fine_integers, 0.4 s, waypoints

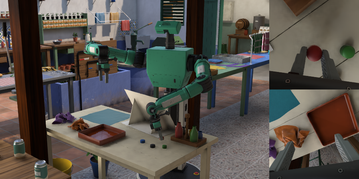R 545 -316 377, -1 0 -100, 56 83 0, 79. L 600 138 42, -14 27 -95, 89 46 -1, 28. Base. Camera 2605 886 887, -88 -41 -24, -42 91 -1
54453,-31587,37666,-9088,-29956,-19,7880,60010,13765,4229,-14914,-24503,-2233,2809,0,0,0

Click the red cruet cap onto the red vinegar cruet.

54452,-31606,37663,-9089,-29962,0,7880,59419,14370,13684,-14908,-24482,-2232,23,0,4,-1
